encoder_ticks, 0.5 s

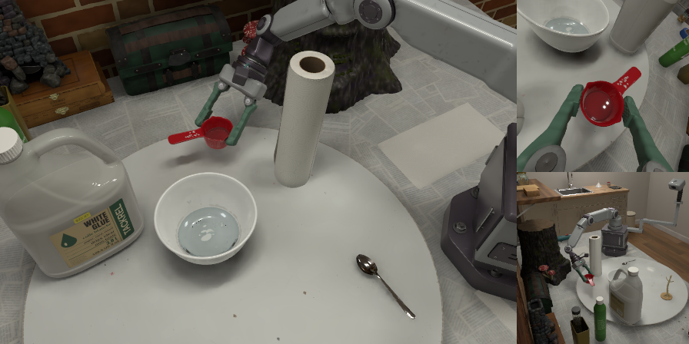R joints 18 79 52 -122 -62 -130, 580 -14 80, 27 70 -66, 96 -26 11, 60. Camera 296 572 777, 20 -58 -79, -94 -33 1
2249,2949,2635,659,1339,567,60

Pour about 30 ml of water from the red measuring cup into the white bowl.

2262,3067,2487,639,1312,587,51
